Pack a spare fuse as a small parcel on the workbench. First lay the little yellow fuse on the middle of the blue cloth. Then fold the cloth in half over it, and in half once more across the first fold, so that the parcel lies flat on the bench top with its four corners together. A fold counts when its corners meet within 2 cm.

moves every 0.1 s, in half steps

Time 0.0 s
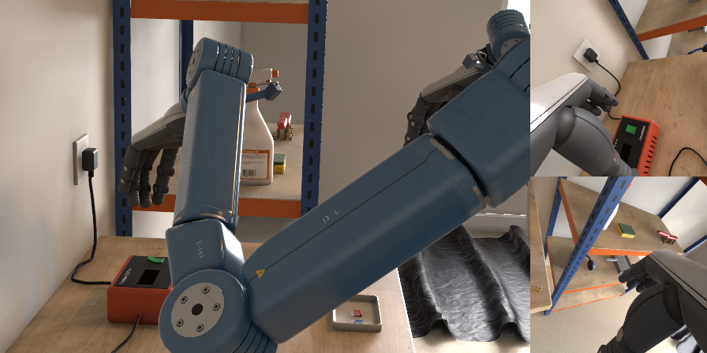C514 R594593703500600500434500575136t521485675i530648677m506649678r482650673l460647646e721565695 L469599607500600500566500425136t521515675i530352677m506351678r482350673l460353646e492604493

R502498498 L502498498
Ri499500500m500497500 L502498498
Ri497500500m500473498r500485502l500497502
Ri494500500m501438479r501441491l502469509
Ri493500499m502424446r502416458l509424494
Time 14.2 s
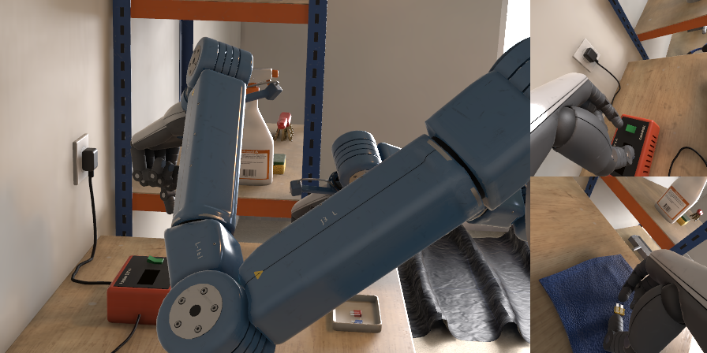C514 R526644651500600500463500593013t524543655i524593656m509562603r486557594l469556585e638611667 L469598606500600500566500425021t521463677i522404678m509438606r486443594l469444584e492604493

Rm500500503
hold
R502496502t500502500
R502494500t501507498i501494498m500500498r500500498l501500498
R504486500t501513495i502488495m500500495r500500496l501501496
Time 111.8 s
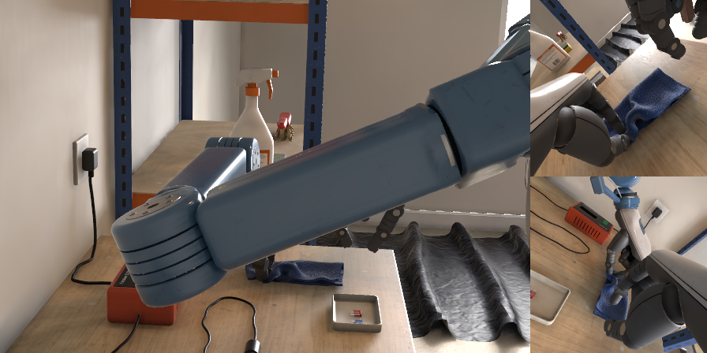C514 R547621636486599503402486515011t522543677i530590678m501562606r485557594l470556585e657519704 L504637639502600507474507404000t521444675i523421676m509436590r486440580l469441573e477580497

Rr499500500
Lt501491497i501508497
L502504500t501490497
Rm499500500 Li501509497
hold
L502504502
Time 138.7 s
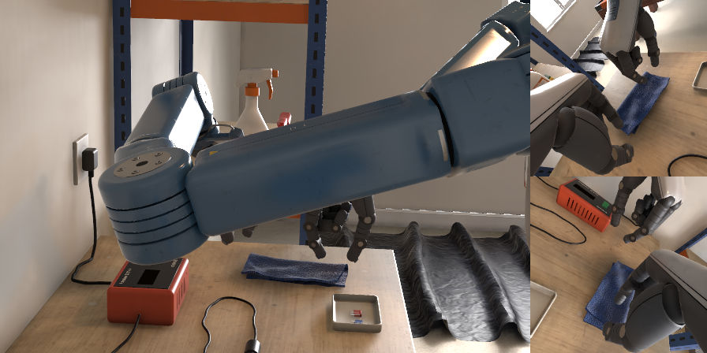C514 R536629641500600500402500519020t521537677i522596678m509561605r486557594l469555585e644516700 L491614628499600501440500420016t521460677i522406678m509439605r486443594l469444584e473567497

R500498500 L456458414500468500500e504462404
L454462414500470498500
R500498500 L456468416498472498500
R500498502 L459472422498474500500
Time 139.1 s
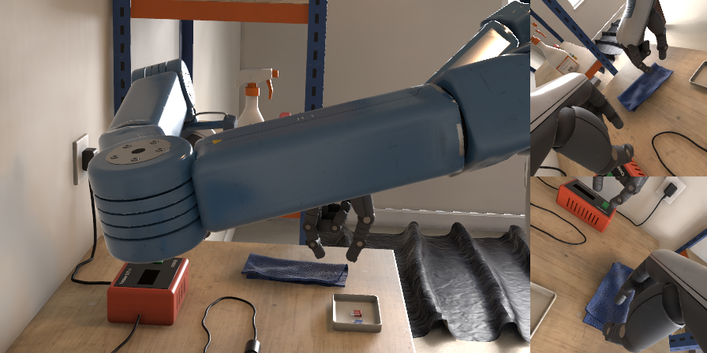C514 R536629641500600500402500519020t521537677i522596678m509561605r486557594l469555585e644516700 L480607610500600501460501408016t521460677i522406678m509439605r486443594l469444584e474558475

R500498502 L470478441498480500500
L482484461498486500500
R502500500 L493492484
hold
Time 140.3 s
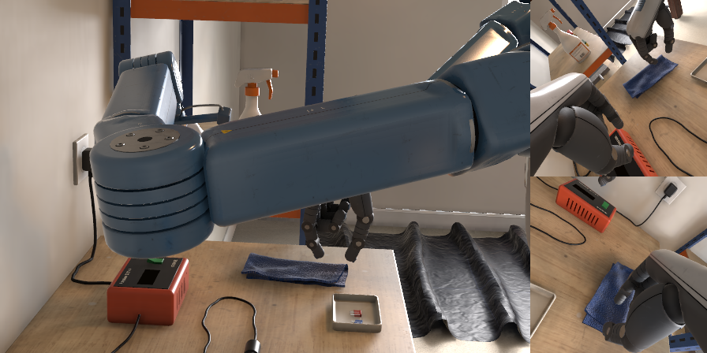C514 R536629641500600500402500519020t521537677i522596678m509561605r486557594l469555585e644516700 L475603601500600500470500404016t521460677i522406678m509439605r486443594l469444584e477553465

L504498500
hold
R502498498t500505500i499498501 L508500506t500497500i500504500
R498498496t500506500i499497501 L513506519t500495500i500506500
R494498492t500506500i500496500 L524516539t500495500i500506500
R489500488t500505500i501493500e476496491 L536526560t500495500i500506500
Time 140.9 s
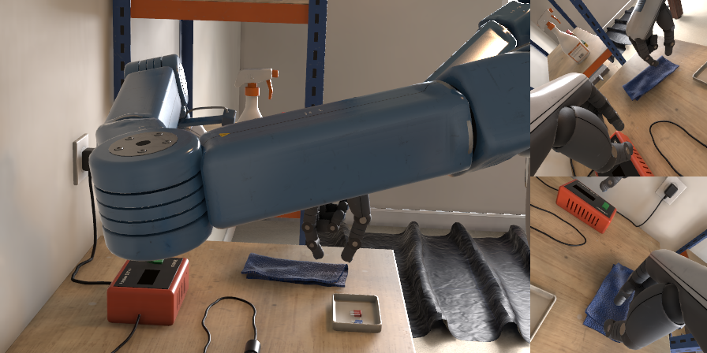C514 R535629640500600500402500519014t522542677i521593679m509561605r486557594l469555585e643516700 L478605605500600500470500404009t521456677i522412678m509439605r486443594l469444584e476556469

R487500485t500505500i501493500 L545534576500502500500t500496500i501506500e483532575
R485498483t500505500i500494500 L549538582t500496500i501506500e486538584
R487498485500498500500t499505500i500493500 L547538580502502500500t500495500i501506500e491538582
R491500488t499505500i500493500 L543542572t500495500i501506500
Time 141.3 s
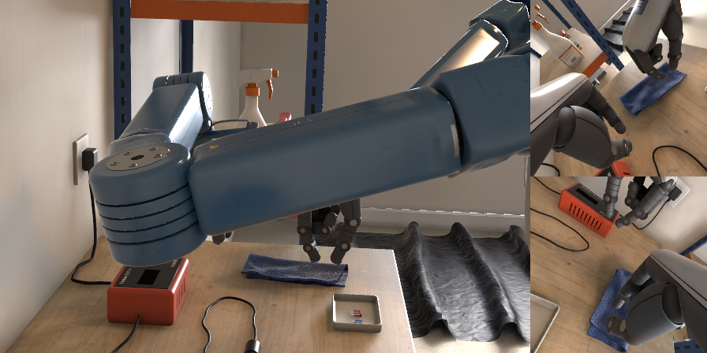C514 R531629637500600500402500518004t522548677i522585679m509561605r486557594l469555585e637515698 L487614621501600499469499405001t522451677i523419679m509439605r486443594l469444584e473563485

R494502492t500505500i501493500 L538544560t500495500i501506500
R498502494t500505500i501493500 L532546547t500495500i501506500
R502502498t500506500i501493500 L526546539t500495500i500504500
R504504500t500506499 L523546535t500495500
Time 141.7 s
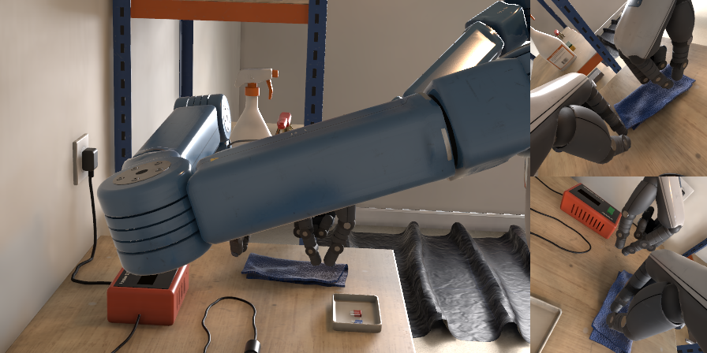C514 R530630636500600500402500518000t521554677i523577679m509561605r486557594l469555585e635516697 L493624632501600499469499405000t522445677i524425679m509439605r486443594l469444584e474570496

R504504500t500503499 L519538527t500498499i500503499
R502506500t501505498i501493498m500501499r500500499l501500499 L513530517502500502500t500496499i500504499m500500499r500500498l501500499
R502506498i501494498m500500496r500500496l501501496 L508522508m500500498r500500497
R504508498m500500495r500500496 L504516502t500495499m500500497r500499496l501500497
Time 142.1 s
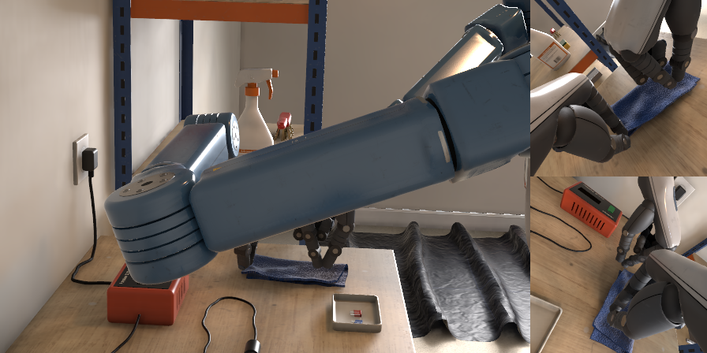C514 R530631636500600500402500518000t521557676i524574679m509562604r486557593l470555584e635518697 L496630637500600500469500405000t521445677i524427678m509439605r486443593l470444584e475574500

R504506500t500504499m500500495r500500496l500500496 L502512500m500500497r500499497l500499497
R504506500m500500496r500501497l500501497 L502510500t500497499
R502504500t500503499m500501497r500501497 L502508500t500497499
R502504500i500496499r499502498 L504506500
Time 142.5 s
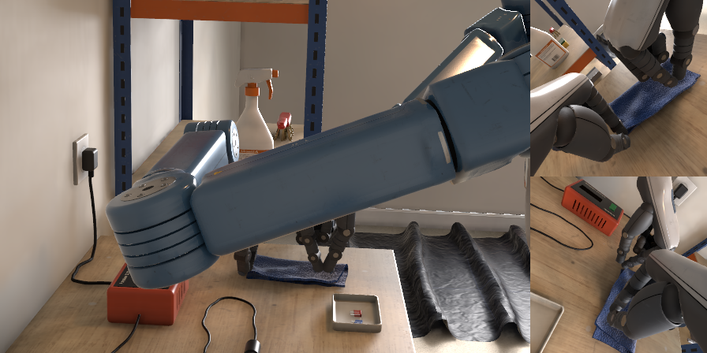C514 R530633636500600500402500518000t521556676i524574678m509562598r486557588l470557579e635519697 L496634637500600500469500405000t521444677i523426679m509438601r486442590l470443581e475575500

Lm500500499
Ri501496499 Lt500495498i501506498r500500499
Rr500500499 L502498498t501490497i502512496m500500498r500500498l501500499
Lt501485495i503517494m500500496r500500496l500499497
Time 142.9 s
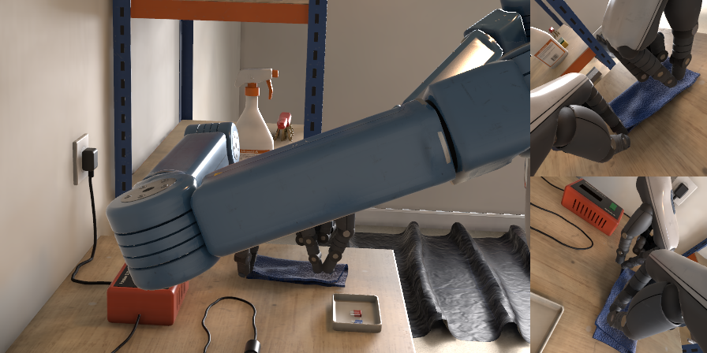C514 R530633636500600500402500518000t521556676i524574679m509563597r486558587l470557578e635520697 L496634637500600500469500405000t521443677i524427678m509438600r486442589l470443580e475575500

Lt501484495i503518494m500500496r500500496l501499497
Ri500497499 Lm500500496r500499496l501499497
Rt500503499 Lt501493498i501505498m500500496r500499496l500499497
R502498502 L502498502t500498499i500498500m500499499r499499499l500500499
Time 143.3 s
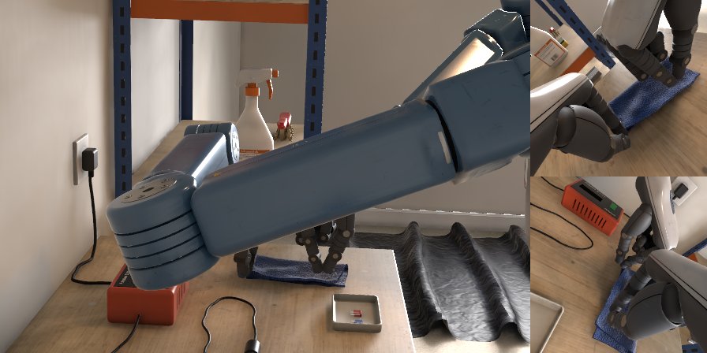C514 R530633636500600500402500518000t521556676i523574679m509563597r486558586l470557578e635520697 L496634637500600500469500405000t521444677i524429678m509438595r486442584l470442576e475575499

Lt500499499i500496501m500500504r499500504l500502503
Lm500500507r500501507l501502506
Lt500496499i500497501m500500507r500501506
Lt500496499i500499500
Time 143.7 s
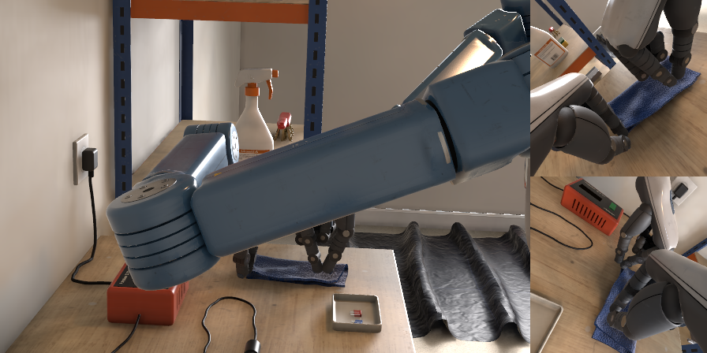C514 R530633636500600500402500518000t521556676i523574679m509563597r486558586l470557578e635520697 L496635637500600500469500405000t521446677i524428678m509438601r486442590l470444581e475575500

Lm500500501
Lt500496499m500500499r500500499
Lt500497499i500498500
Lr500500499
Ri501498499 Lr500500501
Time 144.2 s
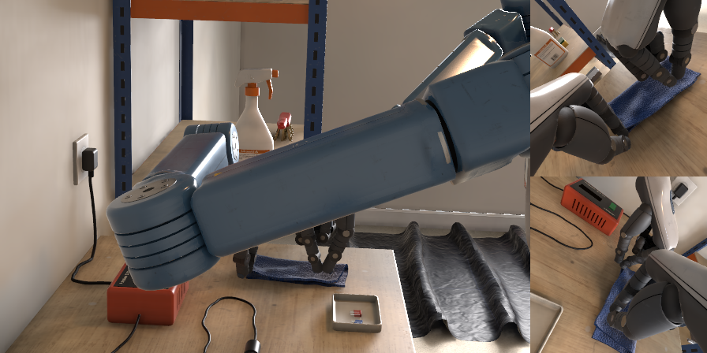C514 R530633636500600500402500518000t521556676i523574679m509563597r486558586l470557578e635520697 L496635637500600500469500405000t521446677i525429678m509438601r486443590l470444582e475575500

Lm500500501
Lr500500501
Rt500502499 Lm499500500r500500499
Lt500496498m500500499r500500499
Li500497500
hold
Li500498500m500500498r500499498l500500498
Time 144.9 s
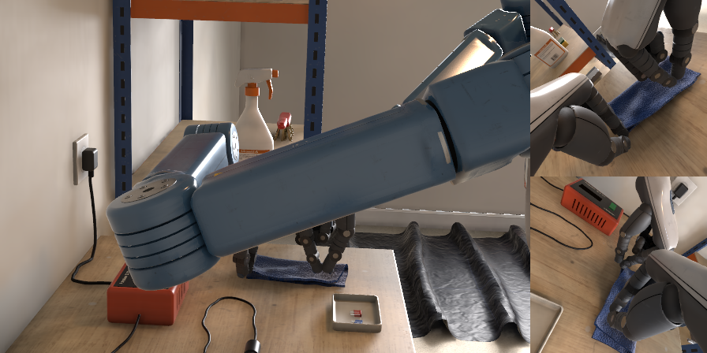C514 R530633636500600500402500518000t521556676i524574678m509563597r486558586l470557578e635520697 L496635637500600500469500405000t521447676i525429678m509438601r486443590l470444582e475575500

Ri500497499 L504500502m500500497r500499497
L504502506l500499497
L504504506i500497500m500500498r500500498
L504506506t500495499i500501499
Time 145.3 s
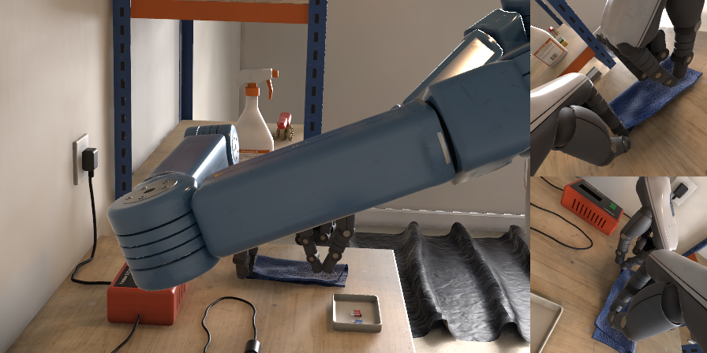C514 R530633636500600500402500518000t521556676i524574678m509563597r486558586l470557578e635520697 L496635638500600500469500405000t521447676i525430678m509438598r486442587l469443579e476576501

L504508504t501488497i501507497
L504508502t502482495i502513495m500499497r499499497l501499498
L502508500i502513495m500500496r499499496l501499497
L502508498t502481494m500500496l501499497
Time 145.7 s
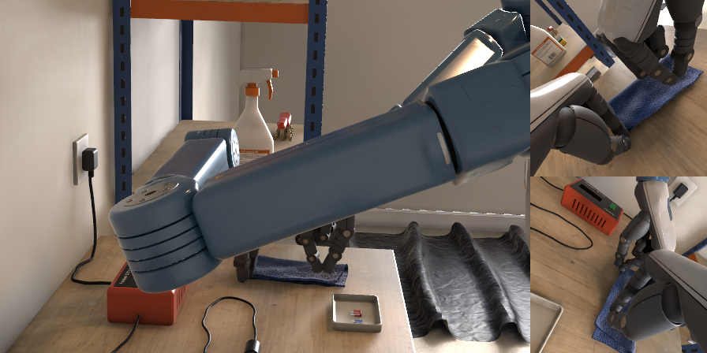C514 R530633636500600500402500518000t521556676i524574678m509563597r486558586l470557578e635520697 L496637639500600500469500405000t521446677i526432677m509438594r486441583l470442576e476577501

Lm500500496r500499496l500499497
Li501513495m500499496l500499497
Lr500498497
Lm500499498
Lt502481495
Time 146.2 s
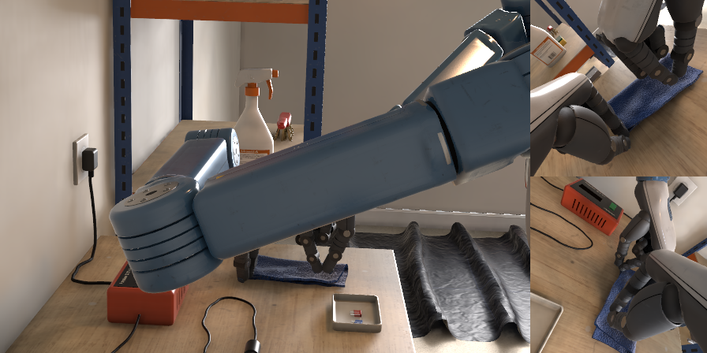C514 R530633636500600500402500518000t521556676i524574678m509563597r486558586l470557578e635520697 L496637639500600500469500405000t521446677i526431677m509436589r486439580l469441573e476577501

hold
hold
L502506500t502481494i501514494
hold
R502502500 L504504500i501515494
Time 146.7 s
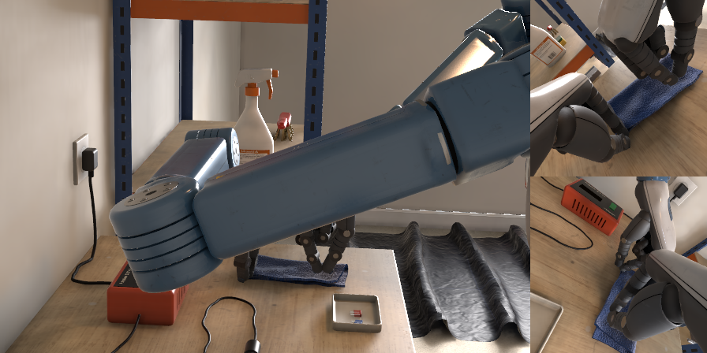C514 R530633636500600500402500518000t521556676i524574678m509563597r486558586l470557578e635520697 L496637639500600500469500405000t521445677i525430678m509436589r486439580l469441573e476577502

R502506500
R504510500 L502504500
R504508500
R504506500
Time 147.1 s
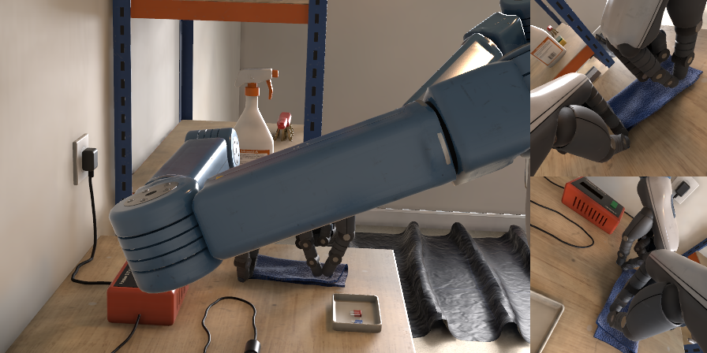C514 R530635636500600500402500518000t521556676i524574678m509563597r486558586l470557578e635521698 L496637639500600500469500405000t520444677i524429678m509436589r486439580l469441573e476577502

R502504500
R502504500t500506498i501493498
Rt501512496i502487495m500500498r500501499l500500499
Rt502515495i503484494m500500496r500501497l500501497
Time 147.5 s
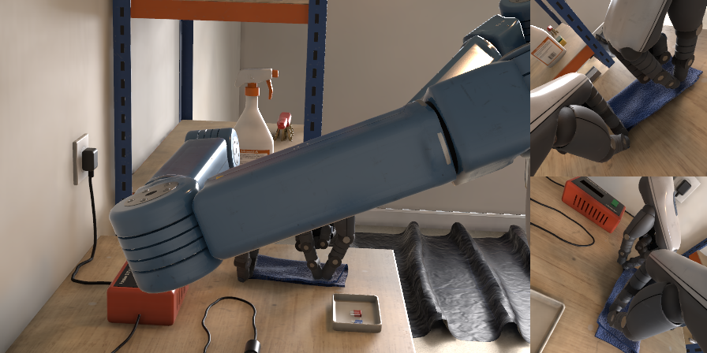C514 R530636636500600500402500518000t521557676i524573678m509563597r486558586l469557578e635522698 L496637639500600500469500405000t520444677i524429678m509436589r486439580l469441573e476577501

Rm500500496r500501496l501501497
Rm500500496r500501496l501501497
Rm500501496r500501497l500501497
Rr499501497
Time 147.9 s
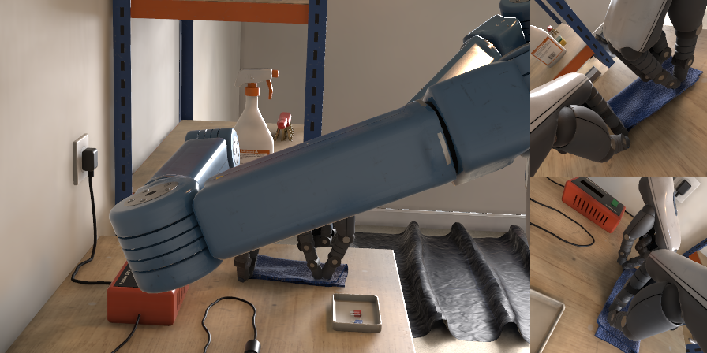C514 R530636636500600500402500518000t521557676i525573678m509563591r486559581l469558574e635522698 L496637639500600500469500405000t520444677i524429678m509436589r486439580l469441573e476577501

Rr499502498
hold
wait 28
R502502500
R502504500
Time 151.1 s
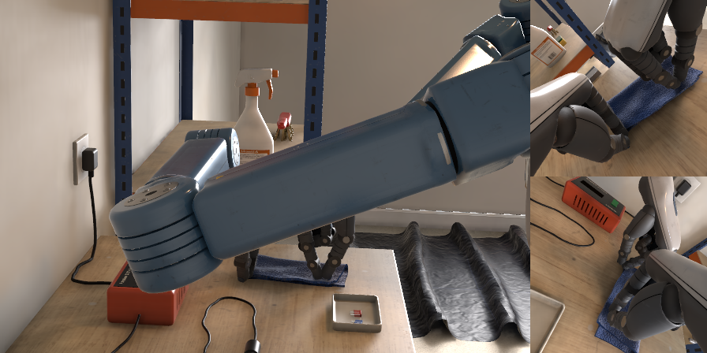C514 R530636636500600500402500518000t521557676i525573678m509564590r485561580l469559573e635523698 L496637639500600500469500405000t520444677i524429678m509436589r486439580l469441572e476577501

R502504500
Rt501515496
R504502500
hold
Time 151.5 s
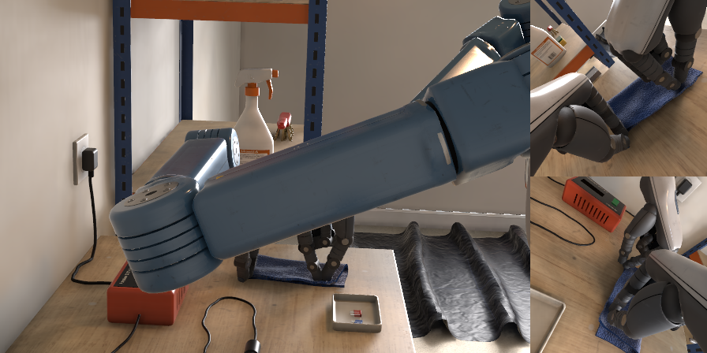C514 R530637636500600500402500518000t521558676i525573678m509564590r485561580l469559573e635523698 L496637639500600500469500405000t520444677i524429678m509436589r486439580l469441572e476577501

R506500500i502484494
R508498500
R510500500
R510500500
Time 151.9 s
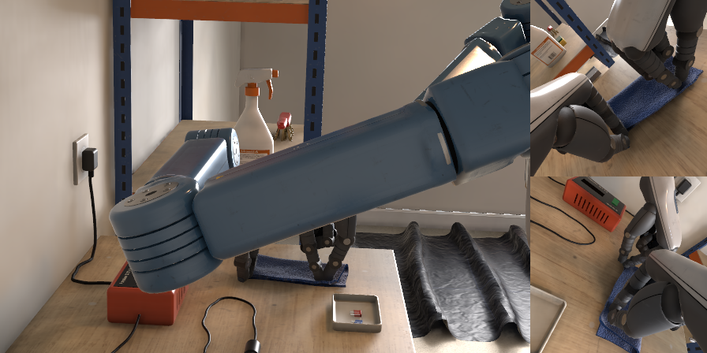C514 R531637636500600500402500518000t521559676i525574678m509564590r485561580l469559573e636523698 L496637639500600500469500405000t520444677i524429678m509436589r486439580l469441573e476577501

R510500500
R508500498
R506502498
hold
R504500500
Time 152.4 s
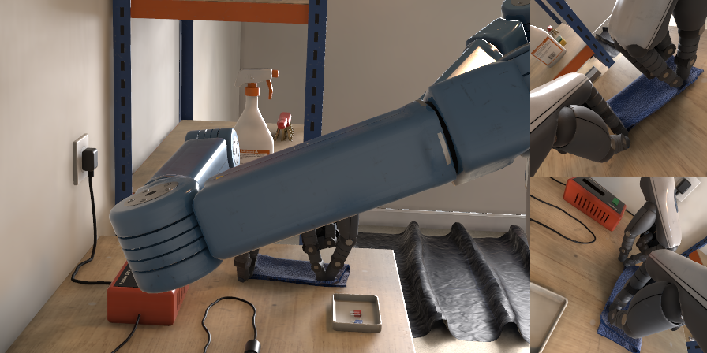C514 R532637636500600500402500518000t521559676i525574679m509564590r485561580l469559573e636524698 L496637639500600500469500405000t520444677i524429678m509436589r486439580l469441573e476577501

hold
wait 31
R506500498
R510500498
R510500498
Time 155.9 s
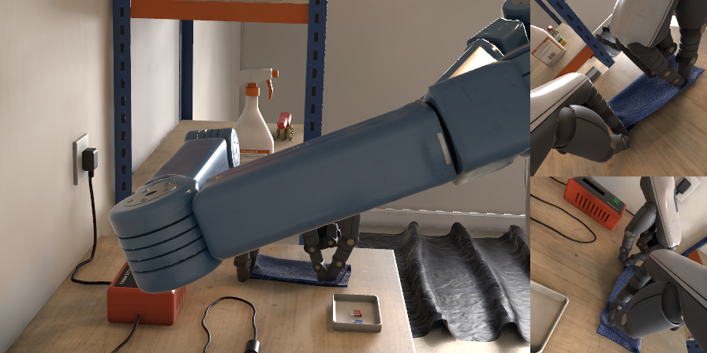C514 R532637636500600500402500518000t521559676i525574679m509564590r485561580l469559573e637524699 L496637639500600500469500405000t520444677i524429678m509436589r486439580l469441573e476577502

R510500500
R510500500
R510500500
hold
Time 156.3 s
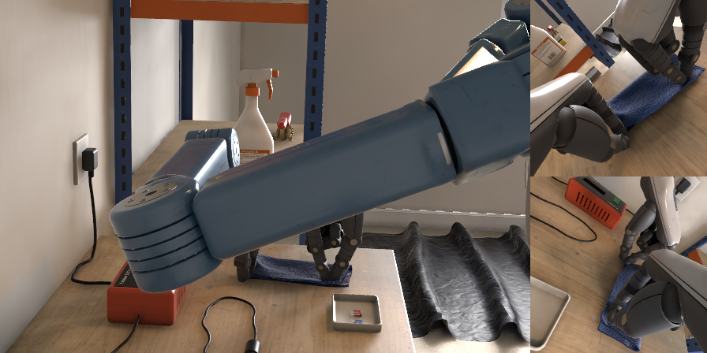C514 R534637636500600500402500518000t521559676i525574679m509564590r485561580l469559573e638524699 L496637639500600500469500405000t520444677i524429678m509436589r486439580l469441573e476577501

hold
hold
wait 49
R502496500t502518493i503478491 L502500498t503478492i504521491m500500501
R502492500t504533485i506464482m500500502r500499501l501500501 L502496498t505463484i507535482m500500502r500500501l501501501
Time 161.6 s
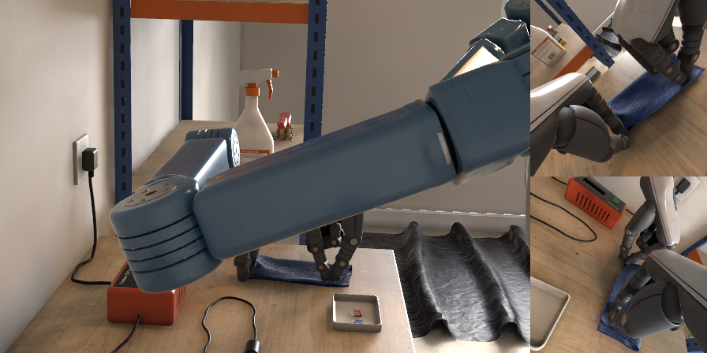C514 R534637636500600500402500518000t521559676i525574678m509564590r485561580l469559573e638524699 L496637639500600500469500405000t520444677i524429678m509436590r486439580l469441573e476577501

R504486500t506546475i509451471m500500501r500500501 L500490496t508450474i510548471
R504478500t507545475 L500480494t509449473i511548470m500500499l501500500
R504474502t505530485i506467483m500499503r500499502l501499502 L497464484t509450473m500500499r499499499l500499499
R506476506t503500497i500499497m500498509r500498506l500500504 L491452474i510549470m500500499
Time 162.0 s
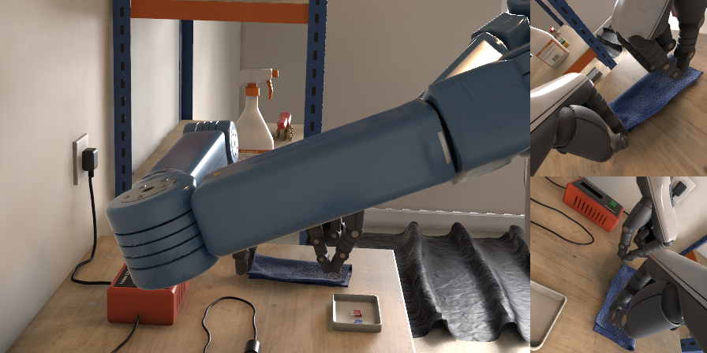C514 R534633637500600500402500518000t520559675i524573678m509563593r486560582l469558575e639521699 L495632636500600501469500405000t519442676i524429678m509436590r486439580l469441573e475575499

R509480512t501479502i497520500m499499512r500497510l501498505 L482442461
R511482516t501478502i497523500m499499510l501497508 L474434451m500500499
R511486518m500500506r500499507l501497505e514482503 L468430441498498500500
R509490518r500500503l501498504 L465432434t505477491i504521490m500499498r500499499l500500499
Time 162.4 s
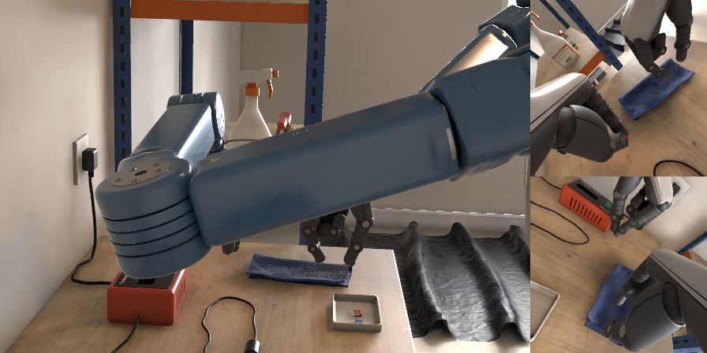C514 R536630641500600500402500518019t521538677i521595678m509562605r486557593l470555583e643518700 L489619625499600501470500405000t519442676i524429678m509436589r485439580l469440572e474568489

R507494512m500500501r500500502l501500502 L463438428t504482493i503517493m500499496r500499497l500499497
R506498506 L461448422t504483493i504515493r500499497
Rl500501501 L459456420498498498500t505476489i506523489m500499496r500499497l500499497
R502502500 L461460424t503484493i502516493m500499497r500499497l499499498
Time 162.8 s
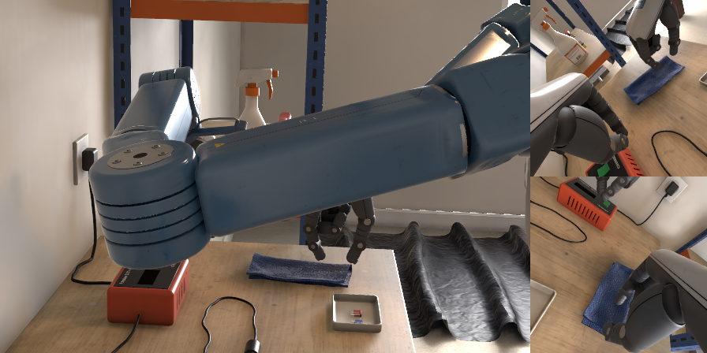C514 R536630642500600500402500518021t521537677i521596678m509562605r486557594l470555584e644517701 L479608609500600501471501404000t518442675i524428677m509435584r486438576l468439569e475560474

L469468439t503492496i503507497m500499497r500499497l499499498e508468454
R504502500 L478476455t502500499i501499501m500499499l500499499
R504502500 L489486476t501501499i500498501m500501505r500500503l502501503
R504502500 Lm500502508r500501506l503503506
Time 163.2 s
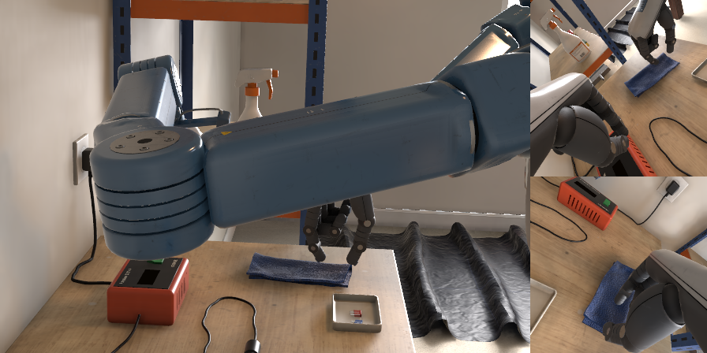C514 R536631642500600500402500518021t521537677i521596678m509562606r486557594l470556585e644517701 L475604601500600501471501404000t519444675i525426679m509435586r486438576l468439569e477554465

R502502500i501500501m499500500 Lm500503509r500502508l502503507
R502502500 Lt503482493i503517492m500502508r500502507l501503506
L502496498t505464484i507535481m500501504r500501503l501501503
Lt500509502i498494502m500501513r500503511l501502510
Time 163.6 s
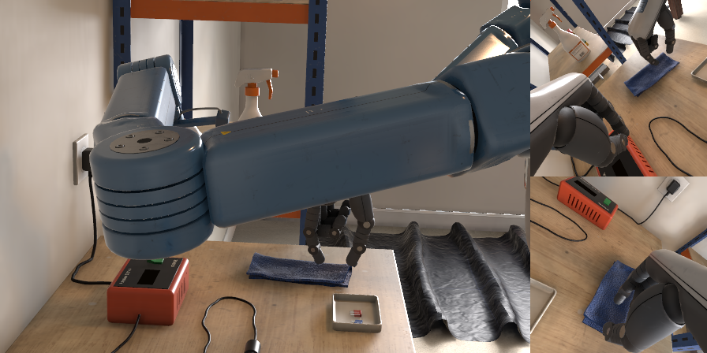C514 R536631642500600500402500518021t521537677i522596679m508562605r486557594l470556585e644518701 L475604601500600500471500404000t518441673i525428677m509438595r486441584l469443576e477554465

Lt501509502
Li501493502
Ri500500499 Li500498500
Lt501502501
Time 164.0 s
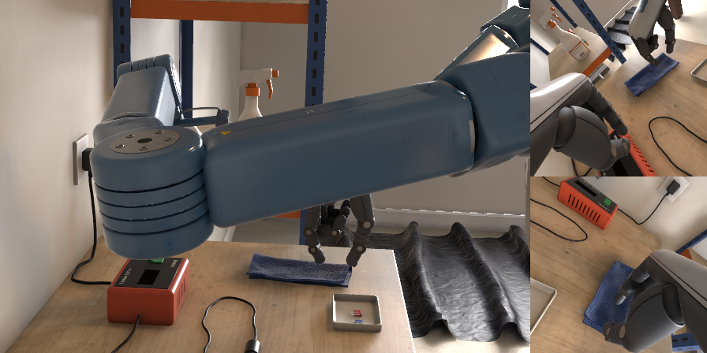C514 R536631642500600500402500518021t521537677i523595678m508562606r486557594l470556585e644518701 L475604601500600500471500404000t520450675i525422679m509439606r486443594l470444585e477554465

R504502500 Li500502500
R504512498 Lt501500501i500502500
R506524498 Lt500498500
R506530500 Lt500497500i499502499
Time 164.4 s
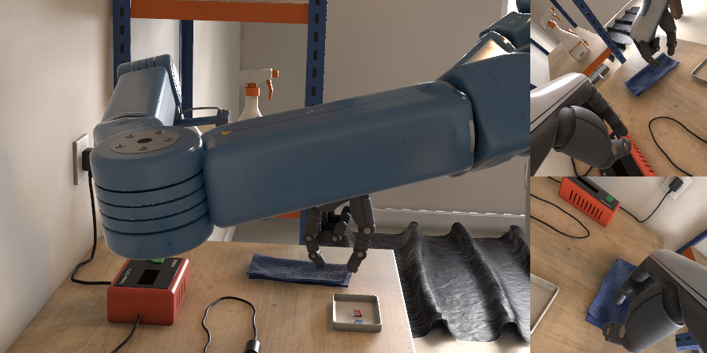C514 R537635642500600500402500518021t521537677i523596678m508562606r486557594l470556585e644521701 L475604601500600500471500404000t521450676i524424679m509439606r486443594l470444585e477554465

R506530500 Lt500497500
R504520498
R504510500i499500500 Lt500497500
Lt500497500i500501500
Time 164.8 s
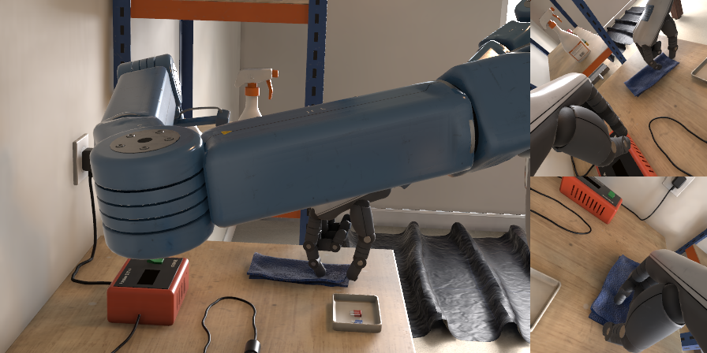C514 R537638642499600500402499518021t521537677i523595677m508562606r486557594l470556585e644525701 L475604601500600500471500404000t521447676i524425678m509439606r486443594l470444585e477554465

Ri498501501m501500500 Lt500496501
Lt500496501
Lt500495500
Ri498502501 Lt502482493i503519493m500500498r500499498l501500498
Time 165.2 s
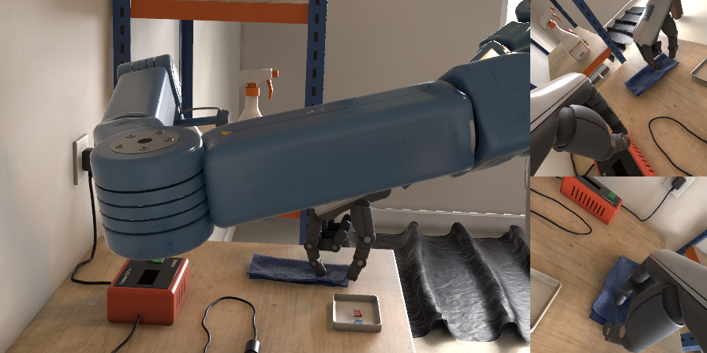C514 R537638641499600500402499517020t521537677i521595678m509562605r486557594l470556585e644525701 L475604601500600500471500404000t521443677i523425679m509439606r486443594l470444585e477554465

Lt502481492i503521492m500501495r500500496l501500496
Lt502486495i503516494r500500496l502499496
Ri499503500 Lt501491497i502510497m500500495r499500496l501499496
R504506502 Lt501498499i501502499m500500495r499500496l501499496
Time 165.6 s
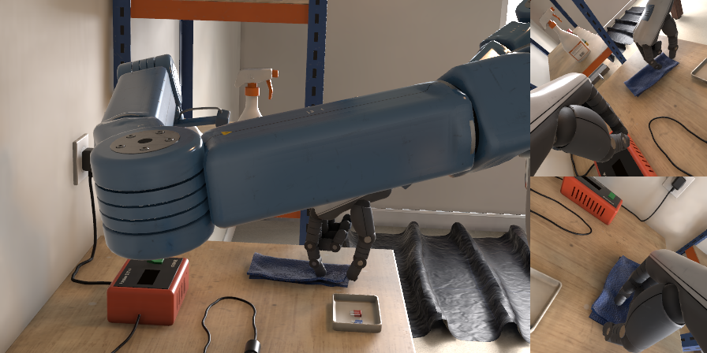C514 R537638641499600500401499517020t521537677i521595678m509562605r486557594l470556585e644525701 L475604601500600500471500404000t521442676i524427678m509439600r486443589l471443580e477554465

Lt501498499m500500495r500500496
Ri499504501 Lt500499499i500501500m500499496r500499496l500500497
Li500497501m500499501r500498500l500500501
Rt500503500i500500501 Li500497500m500499504r499499503l500501503
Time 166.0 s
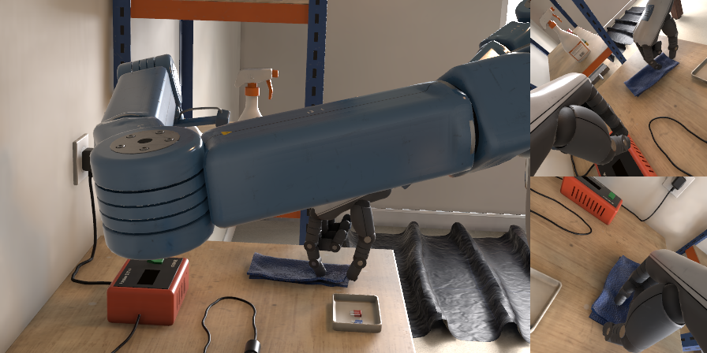C514 R537638641499600500402499517020t521537677i521595678m509562606r486557594l470556585e644525701 L475604601500600500471500404000t521445677i524427678m509438596r486442586l470443578e477554465

Rt500506500i500495500 Lt500495498i500500499
R502506502t500506500i500494500 Lm500500501r500500501l501500500
R502506502t500506500i501493500 Lt500496499i500499500l501500499
R502506502t500505500i501493500 Lm500500499r500500499
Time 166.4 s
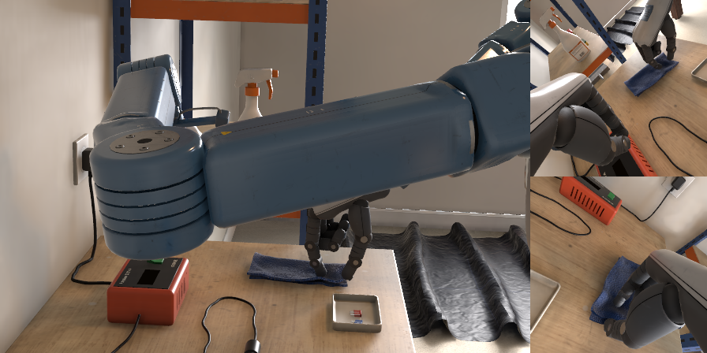C514 R536638642499600500402499517011t521544677i522591679m509562605r486557594l470556585e644525701 L475604601500600500471500404000t521446677i525429678m509438599r486442588l470443579e477554465

Rt500505500i500498500 Lt500495498m500500499r500499499
R504506500t500505500 Lt500496498i500498500
R504506500t500505500
R502506502t500505499i500500499 Ll500500499
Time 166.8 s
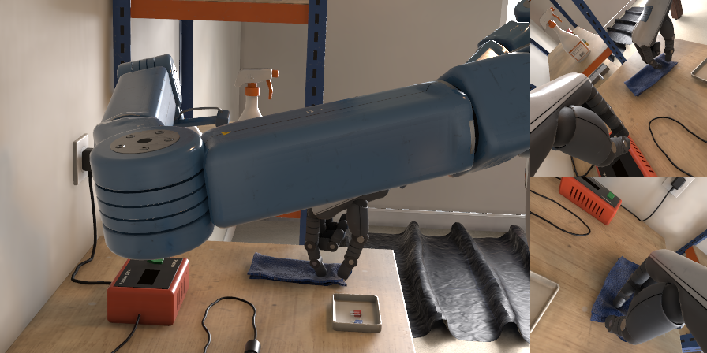C514 R536638642499600500402499518005t522549677i522589679m509562606r486557594l470556585e644525701 L475604601500600500471500404000t521447676i525430678m509438598r486441587l470444579e477554465

Rt500505500 Lm500500499r499500499
R502506500t500505500
R502504500 Li500497501
R502504500t500505500i500502501
